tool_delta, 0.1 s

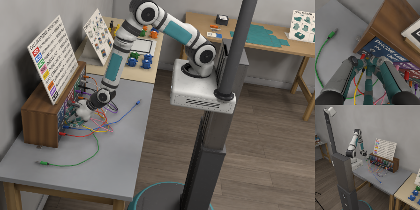R -286 1022 1337, -67 74 9, 35 21 91, 3, tips 0 -8 144, 9 -3 144, 3 6 143, -5 14 146, -11 -9 145. Camera 1169, 7 55 83, 99 -13 0

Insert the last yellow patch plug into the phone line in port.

R505498505500500500501t500513491i479507483m489484486r512475482l523513483
